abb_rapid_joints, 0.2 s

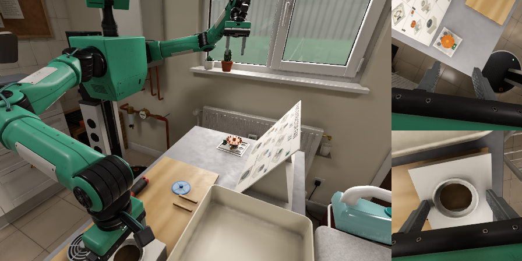R joints 70 69 -72 60 -95 85 -2, 593 -698 84, 2 1 -100, -13 -99 -1, 99. L joints 101 21 -67 72 -79 99 -23, 673 52 434, 6 -37 -93, -98 -19 1, 56. Torso joints 664. Base. Camera 810 -886 525, -28 84 -47, 94 33 3
T_ROB_R: MoveAbsJ [70.1,68.8,-72.3,59.9,-95.1,84.7,-2.2], vmax, fine, tool0;
T_ROB_R: g_MoveTo 99.0;
T_ROB_L: MoveAbsJ [100.5,21.1,-66.7,71.7,-79.0,98.8,-23.1], vmax, fine, tool0;
T_ROB_L: g_MoveTo 55.7;
Set_torso [664.3];
Set_base [0.0,0.0,0.0];

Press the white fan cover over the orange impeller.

T_ROB_R: MoveAbsJ [70.1,68.8,-72.3,59.8,-95.0,84.7,-2.3], vmax, fine, tool0;
T_ROB_R: g_MoveTo 59.0;
T_ROB_L: MoveAbsJ [100.5,21.1,-66.7,71.6,-79.0,98.8,-23.1], vmax, fine, tool0;
